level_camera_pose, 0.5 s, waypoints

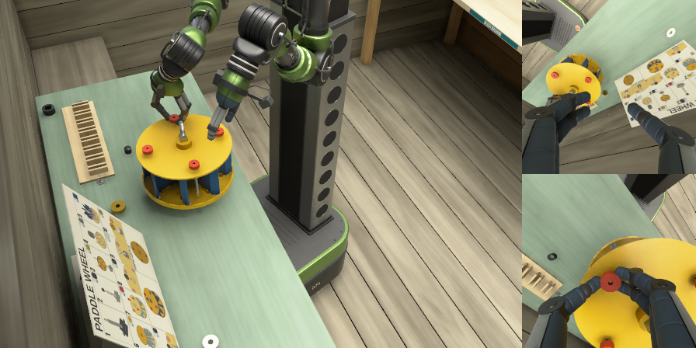R -254 1040 1253, 4 100 -1, 96 -4 -28, 17, tips 0 -17 144, 12 17 146, -12 18 146. L -96 801 940, -32 94 12, -34 0 -94, 51, tips 0 35 145, 12 -34 146, -12 -33 147. Base. Camera 1230, 0 71 70, 100 1 0
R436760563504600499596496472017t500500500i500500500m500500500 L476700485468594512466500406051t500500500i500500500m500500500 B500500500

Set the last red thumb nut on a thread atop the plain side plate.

R436760563504600499585496448026t500495500i500505500m500505500 L476700485468594512466500406052m500499500
